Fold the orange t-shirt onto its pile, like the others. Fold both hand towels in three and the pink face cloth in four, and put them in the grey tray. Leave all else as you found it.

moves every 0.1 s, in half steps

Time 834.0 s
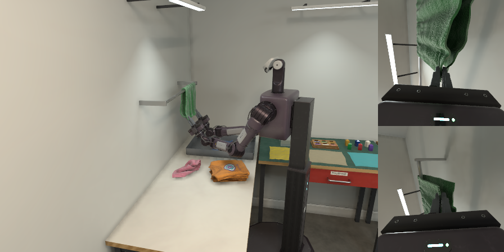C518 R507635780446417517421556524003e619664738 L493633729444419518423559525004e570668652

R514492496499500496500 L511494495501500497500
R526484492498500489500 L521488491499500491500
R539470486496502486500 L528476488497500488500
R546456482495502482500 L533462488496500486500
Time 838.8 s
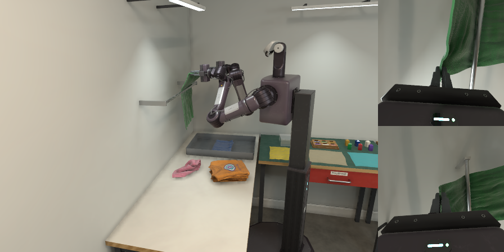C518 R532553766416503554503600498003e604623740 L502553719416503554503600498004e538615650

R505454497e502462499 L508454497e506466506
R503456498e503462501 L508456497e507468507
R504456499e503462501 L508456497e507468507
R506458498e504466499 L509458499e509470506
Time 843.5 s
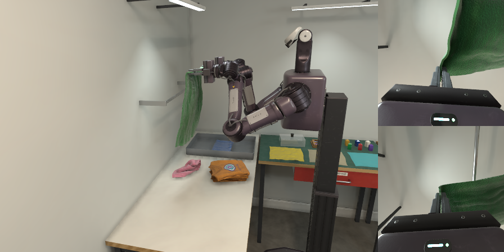C518 R515540662406503533503600499003e596609655 L496540609406503533503600499004e552602554

B533559517
B533558516
B532556515
B530553514
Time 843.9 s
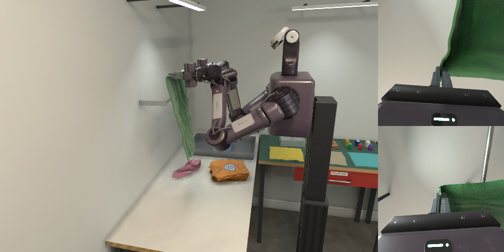C518 R489540635404503529503600499003e570609632 L473540581404503528503600500004e531602529

B528548513
B526544512
B522538511
B518532509
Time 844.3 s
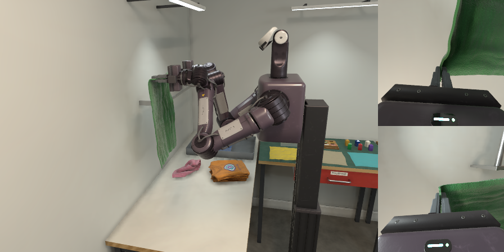C518 R471540615403503525503600500003e550609615 L456540561403503525503600500004e516601509

B515525507
B511519505
B506511503
hold
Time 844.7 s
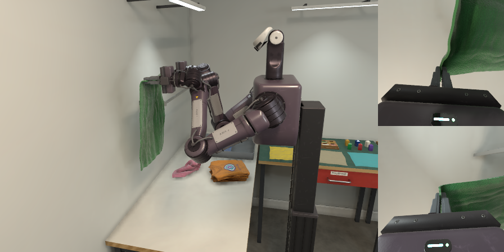C518 R464540607403503524503600500003e542609606 L450540553403503523503600500004e509601501

hold
hold
hold
hold
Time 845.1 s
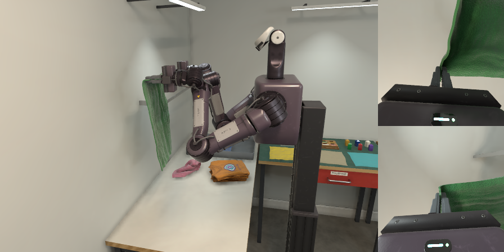C518 R466540609403503524503600499003e542609606 L452540555403503523503600499004e510602501

hold
hold
hold
hold
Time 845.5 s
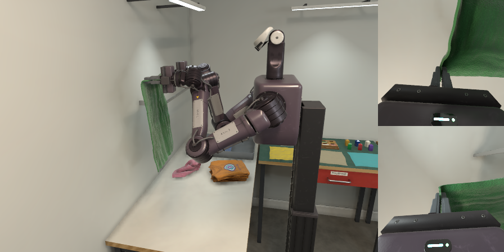C518 R465540608403503524503600500003e542609606 L451540553403503523503600500004e510602501

hold
hold
hold
hold
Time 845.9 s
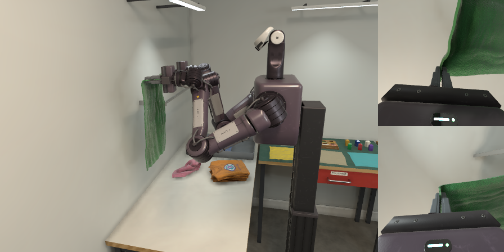C518 R465540608403503524503600499003e542609606 L451540554403503523503600500004e510602501

hold
hold
hold
hold
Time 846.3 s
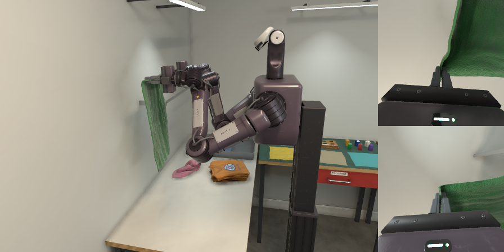C518 R465540608403503524503600499003e542609606 L451540554403503523503600500004e510602501

hold
hold
hold
hold
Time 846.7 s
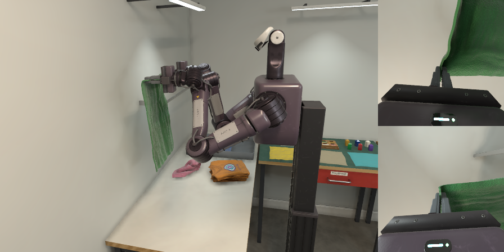C518 R465540608403503524503600499003e542609606 L451540554403503523503600500004e510602501

hold
hold
hold
hold
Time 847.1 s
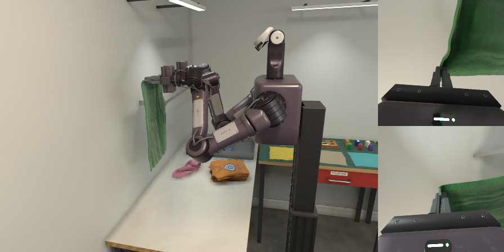C518 R465540608403503524503600499003e542609606 L451540554403503523503600500004e510602501

hold
hold
hold
hold
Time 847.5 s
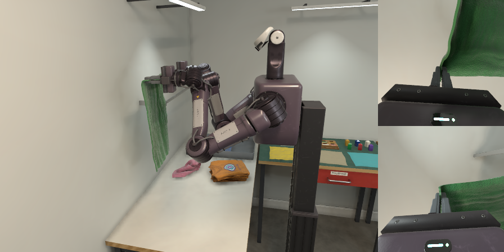C518 R465540608403503524503600499003e542609606 L451540554403503523503600500004e510602501

hold
hold
hold
hold
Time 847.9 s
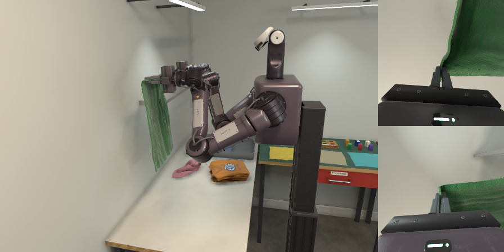C518 R465540608403503524503600499003e542609606 L451540554403503523503600500004e510602501

hold
hold
hold
hold
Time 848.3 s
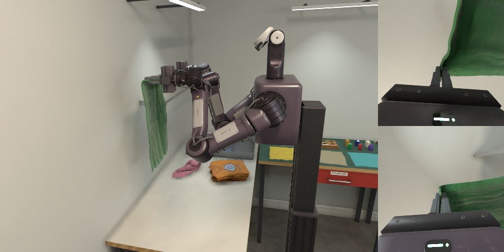C518 R465540608403503524503600499003e542609606 L451540554403503523503600500004e510602501

hold
hold
hold
hold
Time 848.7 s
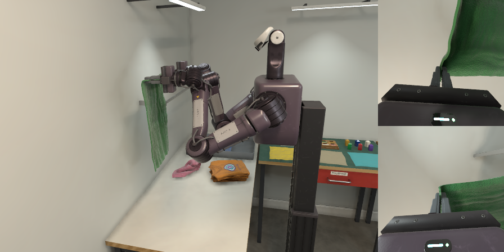C518 R465540608403503524503600499003e542609606 L451540554403503523503600500004e510602501

hold
hold
hold
hold
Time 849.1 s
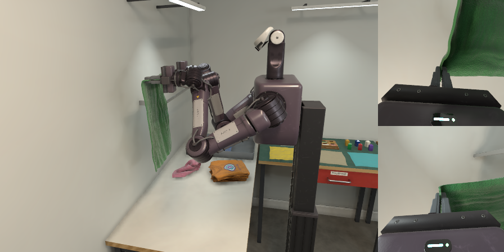C518 R465540608403503524503600499003e542609606 L451540554403503523503600500004e510602501

hold
hold
hold
hold
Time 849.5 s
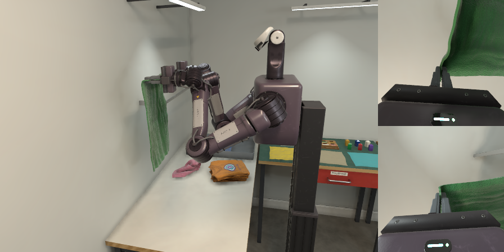C518 R465540608403503524503600499003e542609606 L451540554403503523503600500004e510602501

hold
hold
hold
R504500499 L508498500
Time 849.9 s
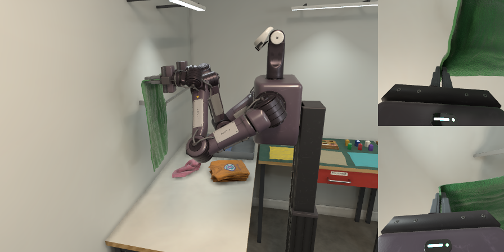C518 R465540608403503524503600499003e542609606 L451540554403503523503600500004e510602501

R504506499e502510501 L508504500e504516509
R506516500e500522500 L509516502e504526509
R506528500e500534500 L507528502e504538507
R504538501e504544499 L507538502e506550509
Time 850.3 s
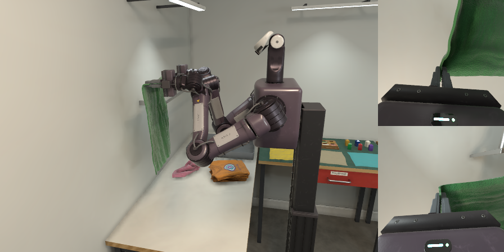C518 R465545608403503524503600499003e543614606 L451545554403503523503600500004e510606501

R504548499e509552502 L506548500e515564511
R504548499e509552502 L508546500e513562509
R506544500e506548500 L508542500e508556508
R506538500e502544500 L508538500e506550507
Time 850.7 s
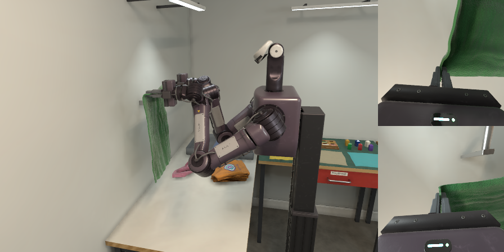C518 R465556608403503524503600499003e544625607 L452556554403503523503600500004e511618501

R506538500e502542500 L506536500e504548507
R504538499e502542500 L506536500e504546507
R504534499e500538498 L506534500e501542506
R504534499e498538499 L507534502e501542506
